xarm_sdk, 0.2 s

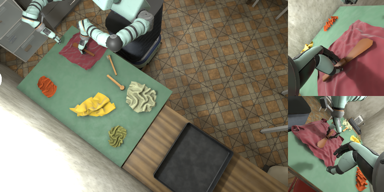R 581 -226 92, 0 0 -100, 0 100 0, 40, tips 12 13 104, 18 65 105, 3 66 105. L 514 -59 20, -3 0 -100, -99 -12 3, 13, tips 13 -25 104, 19 -50 106, 4 -51 105. Base. Camera 797 667 1245, -20 -15 -97, -57 82 -1
right.set_servo_cartesian([581.3, -225.7, 91.6, 180.0, -0.2, 179.9])
right.set_gripper_position(426)
right.move_thumb(12.4, 12.7, 104.4)
right.move_index(17.8, 65.4, 105.2)
right.move_middle(3.2, 66.0, 105.1)
left.set_servo_cartesian([513.8, -59.4, 19.9, 178.2, 0.1, -83.3])
left.set_gripper_position(135)
left.move_thumb(13.1, -25.0, 104.2)
left.move_index(18.8, -49.8, 105.5)
left.move_middle(3.7, -51.1, 105.3)
base.move(0.0, 0.0, 0.0)

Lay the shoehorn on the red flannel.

right.set_servo_cartesian([581.2, -225.6, 91.7, 180.0, -0.2, 179.9])
right.set_gripper_position(431)
right.move_thumb(12.6, 12.7, 104.4)
right.move_index(17.9, 66.0, 105.6)
right.move_middle(3.2, 65.9, 105.1)
left.set_servo_cartesian([513.4, -58.9, 15.7, 178.2, 0.2, -82.1])
left.set_gripper_position(0)
left.move_thumb(16.4, -45.1, 97.2)
left.move_index(17.2, -36.2, 100.3)
left.move_middle(4.0, -44.2, 102.7)
